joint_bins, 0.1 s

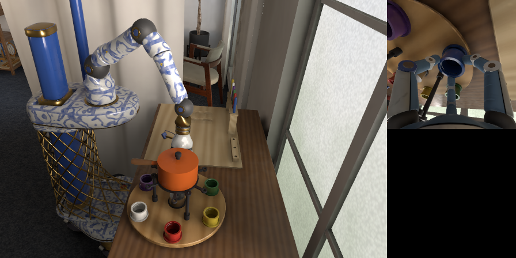R joints 24 48 -8 97 -13 28 -49, 481 -309 67, 0 -25 -97, 86 49 -13, 50, tips 0 -33 146, 28 16 146, -30 17 146. Torso joints 576. Base. Camera 556 -1214 840, -3 84 -54, 100 7 5

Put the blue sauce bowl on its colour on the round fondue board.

128 129 128 128 128 127 128 63 128 128 128 128 128 128 128 128 128 128 128 128 128
